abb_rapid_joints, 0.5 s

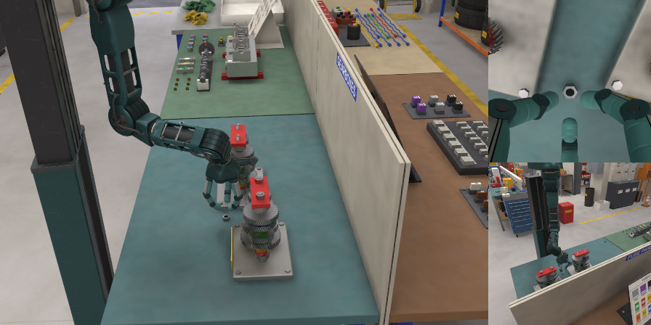R joints 36 -6 97 39 -101 79, 315 -88 59, 0 0 -100, -35 -94 0, 28, tips 0 -23 152, 20 11 153, -19 11 153. Torso joints 828. Base. Camera 201 -1336 914, 12 86 -50, 99 -16 -4
MoveAbsJ [36.3,-6.0,97.3,39.2,-101.2,78.5], vmax, fine, tool0;
g_MoveTo 28.5;
Set_thumb [0.0,-22.7,152.4];
Set_index [19.7,11.4,152.7];
Set_middle [-19.3,11.1,152.7];
Set_torso [827.6];
Set_base [0.0,0.0,0.0];

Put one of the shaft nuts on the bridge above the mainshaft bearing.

MoveAbsJ [36.2,-4.8,88.1,38.3,-95.5,72.9], vmax, fine, tool0;
g_MoveTo 29.0;
Set_thumb [0.0,-23.0,152.9];
Set_index [19.8,11.9,152.9];
Set_middle [-19.6,11.3,152.8];
Set_base [0.1,0.0,0.0];
